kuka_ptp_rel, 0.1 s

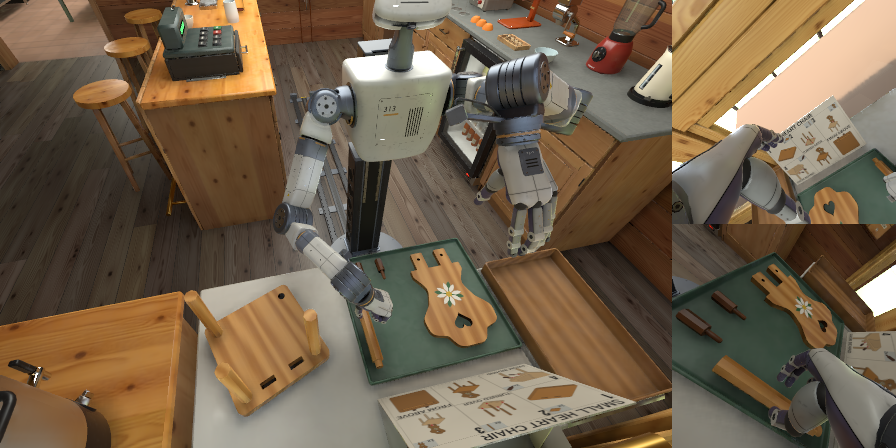R joints 35 26 -25 86 60 -96 -65, 548 -204 67, 4 -20 -98, 0 98 -20, 36, tips 15 21 124, 24 72 125, 6 72 125, -10 40 66, -21 39 59. L joints 108 6 -70 68 65 -98 57, 625 -29 501, 0 0 -100, -100 0 0, 96, tips 15 12 123, 21 -106 124, 4 -106 125, -13 -107 122, -28 -104 102. Torso joints 719. Base. Camera 913 -380 916, -64 14 -76, 22 97 -1

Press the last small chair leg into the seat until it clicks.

R: PTP_REL {A1 -0.14, A2 -0.01, A3 -0.02, A4 0.23, A5 -0.13, A6 0.20, A7 0.10}
R: GRIP(35.7)
L: PTP_REL {A1 -0.04, A2 0.10, A3 0.02, A4 0.04, A5 0.01, A6 0.03, A7 -0.05}
